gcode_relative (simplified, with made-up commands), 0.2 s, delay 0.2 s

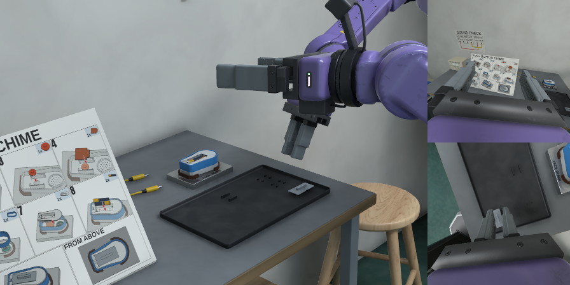R 438 -192 100, 31 30 -90, 69 -72 0, 19. L 472 324 426, 92 -39 -8, -40 -90 -17, 94. Base. Camera 375 1195 684, 15 -91 -37, -99 -15 -4

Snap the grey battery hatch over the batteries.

T1 G91 G1 X-0.3 Y-0.5 Z-5.4
